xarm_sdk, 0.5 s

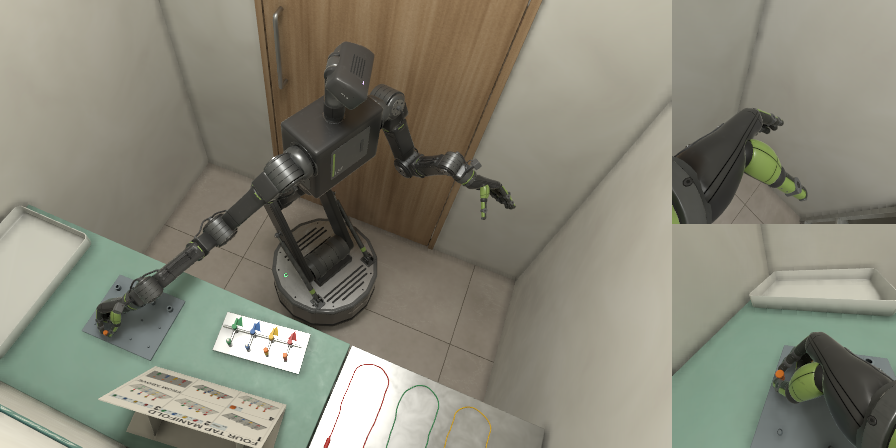R -43 -884 39, 25 -61 -75, -92 -39 1, 3, tips 15 34 124, 16 59 125, 7 44 65, -10 42 58, -22 41 53. L 521 278 184, 82 -30 -49, -29 -95 9, 96, tips 15 12 123, 21 -106 124, 4 -106 125, -13 -107 122, -28 -104 102. Base. Camera 757 -723 1542, -35 36 -86, 68 73 3
right.set_servo_cartesian([-43.0, -884.3, 38.7, 179.6, -41.6, -66.9])
right.set_gripper_position(23)
right.move_thumb(15.4, 33.6, 124.2)
right.move_index(16.0, 58.6, 125.5)
right.move_middle(6.6, 43.8, 65.1)
right.move_ring(-9.7, 42.2, 57.9)
right.move_little(-21.6, 40.9, 52.6)
left.set_servo_cartesian([521.0, 278.1, 183.8, 169.6, -59.9, -7.9])
left.set_gripper_position(850)
left.move_thumb(15.0, 12.0, 123.1)
left.move_index(21.1, -105.7, 124.2)
left.move_middle(4.0, -106.2, 125.3)
left.move_ring(-12.6, -106.9, 121.5)
left.move_little(-28.2, -104.4, 102.2)
base.move(0.0, 0.0, 0.0)

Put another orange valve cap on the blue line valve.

right.set_servo_cartesian([17.6, -829.9, 69.4, 180.2, -41.4, -54.4])
right.set_gripper_position(0)
right.move_thumb(16.1, 40.8, 122.2)
right.move_index(17.0, 50.7, 123.5)
right.move_middle(6.6, 44.8, 65.1)
right.move_ring(-10.7, 42.2, 57.9)
right.move_little(-21.1, 40.4, 52.7)
left.set_servo_cartesian([521.0, 278.2, 183.8, 169.5, -59.9, -7.8])
